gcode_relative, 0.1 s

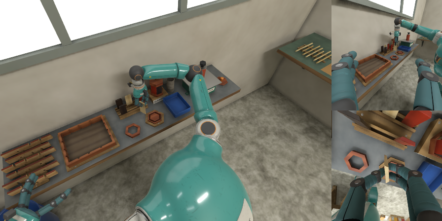R 510 -227 129, 1 -3 -100, 8 -100 3, 1, tips 0 -9 145, 12 9 146, -12 9 146. L 420 334 250, 34 -94 -7, -94 -34 -4, 126, tips 0 75 145, 12 -74 147, -12 -74 147. Base. Camera -31 224 937, 39 -48 -78, -78 -63 0

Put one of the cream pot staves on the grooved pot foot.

T1 G91 G1 X-8.2 Y-2.3 Z-2.9 A-0.4 B0.0 C-9.3 S0.0
